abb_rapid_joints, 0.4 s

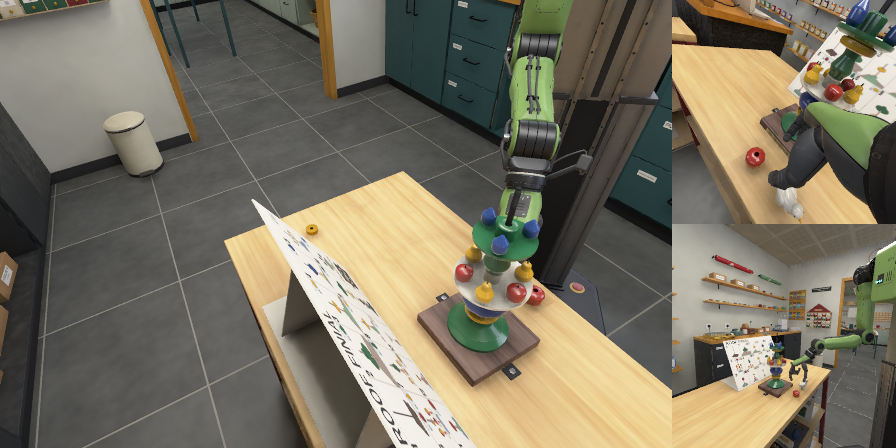R joints -10 0 95 -46 20, 438 -148 852, 6 20 -98, 96 -27 0, 34, tips 15 13 124, 15 81 125, 7 43 74, -10 40 66. Torso joints 890. Camera 975 -286 1403, -68 -28 -67, -31 95 -8
MoveAbsJ [-9.7,0.4,94.7,-46.3,19.8], vmax, fine, tool0;
g_MoveTo 34.1;
Set_thumb [15.0,12.9,124.2];
Set_index [15.0,80.7,124.8];
Set_middle [6.6,43.2,73.8];
Set_ring [-9.9,40.1,65.8];
Set_torso [890.1];

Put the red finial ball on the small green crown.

MoveAbsJ [-6.6,-2.0,86.2,-40.9,16.0], vmax, fine, tool0;
Set_thumb [15.1,12.9,124.2];
Set_index [15.0,80.8,124.8];
Set_middle [6.6,43.2,74.4];
Set_ring [-9.9,39.9,65.5];
